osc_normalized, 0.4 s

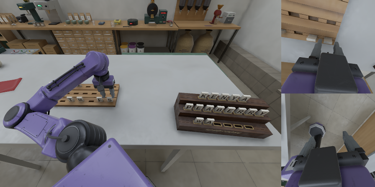R 431 -519 1386, 0 0 -100, -17 -99 0, 94. L 264 473 1122, 0 0 -100, 70 -71 0, 42. Base. Head 45 46. Camera 107 57 1555, 49 49 -72, 71 -71 0

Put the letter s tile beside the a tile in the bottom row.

[0.000, 0.000, 0.000, 0.000, 0.000, 0.000, -1.00, 0.004, -0.003, -0.107, 0.000, 0.000, 0.000, 0.11, 0.000, 0.000, 0.000, 0.000, 0.000]
